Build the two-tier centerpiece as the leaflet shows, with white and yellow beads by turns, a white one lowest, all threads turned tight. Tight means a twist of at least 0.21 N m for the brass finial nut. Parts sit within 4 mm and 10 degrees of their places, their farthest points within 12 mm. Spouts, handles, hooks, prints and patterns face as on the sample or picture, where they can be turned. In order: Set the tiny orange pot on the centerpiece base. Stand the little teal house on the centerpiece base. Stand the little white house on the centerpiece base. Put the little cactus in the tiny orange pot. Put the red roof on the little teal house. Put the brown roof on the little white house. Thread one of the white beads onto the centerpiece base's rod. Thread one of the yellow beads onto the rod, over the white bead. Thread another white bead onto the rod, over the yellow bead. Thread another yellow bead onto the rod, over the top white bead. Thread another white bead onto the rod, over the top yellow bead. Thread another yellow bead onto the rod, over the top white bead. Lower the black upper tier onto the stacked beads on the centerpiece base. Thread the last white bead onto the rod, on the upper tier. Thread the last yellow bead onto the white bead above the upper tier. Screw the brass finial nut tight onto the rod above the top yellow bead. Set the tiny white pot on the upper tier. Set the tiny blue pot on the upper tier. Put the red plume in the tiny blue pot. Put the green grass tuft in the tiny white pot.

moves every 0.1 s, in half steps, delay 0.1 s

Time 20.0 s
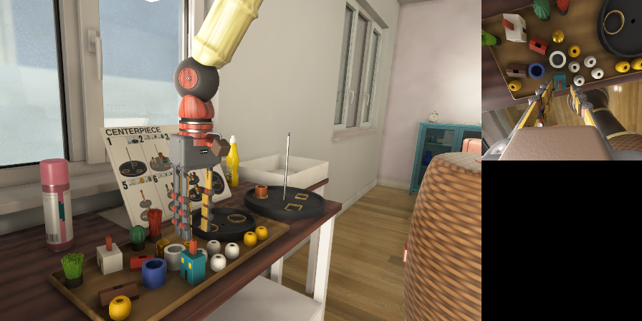C511 R479557388500600500573500568040e539402374

R497528495
R499538496
R501538498
R504540501
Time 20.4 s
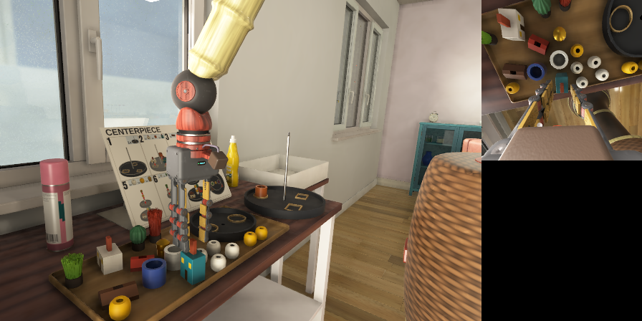C511 R478562387500600500573500568040e536406374

R504538501
R506536502
R504530501
R502518501
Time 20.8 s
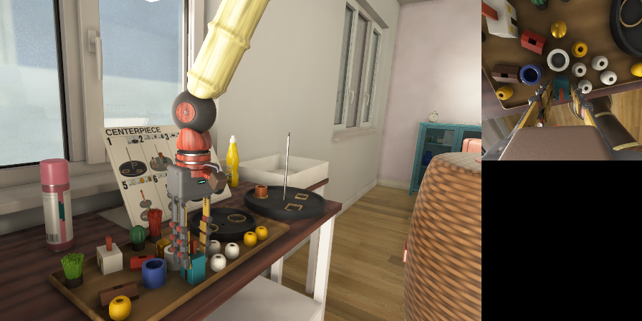C511 R478572387500600500573500568040e532412375

hold
hold
R504494501500500500488
hold
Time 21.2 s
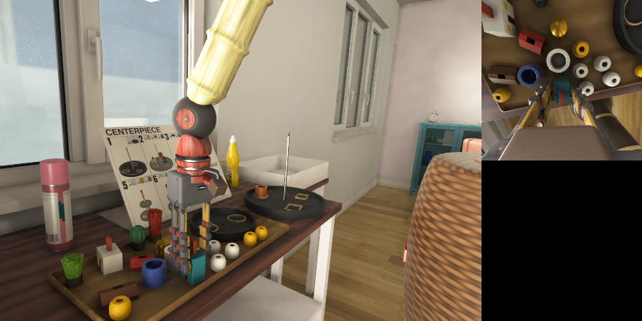C511 R478574387500600500573500568040e531414375

R502496501
hold
hold
hold
